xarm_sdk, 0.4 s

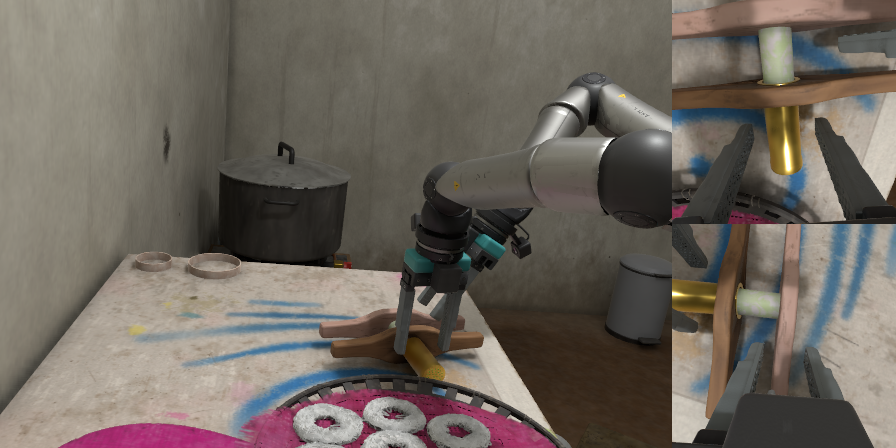R 391 -249 63, 50 7 -86, 25 -96 7, 38. L 423 -143 50, 2 -6 -100, -96 -26 0, 56. Camera 618 660 455, -7 -96 -29, -99 5 9
right.set_servo_cartesian([390.8, -248.7, 63.1, 175.2, -29.8, 17.0])
right.set_gripper_position(399)
left.set_servo_cartesian([423.1, -143.0, 49.8, -180.0, -3.8, -74.8])
left.set_gripper_position(600)

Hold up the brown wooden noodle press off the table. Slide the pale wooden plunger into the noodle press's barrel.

right.set_servo_cartesian([378.9, -249.9, 125.1, 175.2, -29.7, 17.1])
right.set_gripper_position(531)
left.set_servo_cartesian([422.8, -141.2, 115.4, -180.0, -3.8, -74.7])
